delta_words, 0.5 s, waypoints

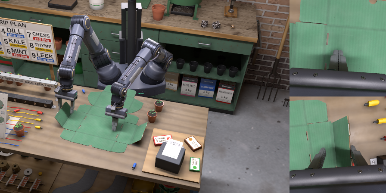R -393 1277 1368, -8 96 -28, -96 0 28, 60. L -119 1323 1279, -11 93 -36, -96 0 28, 0. Base. Camera 2160, 2 65 76, 100 -4 0

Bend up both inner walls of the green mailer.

R left 20 up 9 away 9 tipaway 0 close 1 L left 10 down 4 away 2 tipaway 0 open 5 B500500500
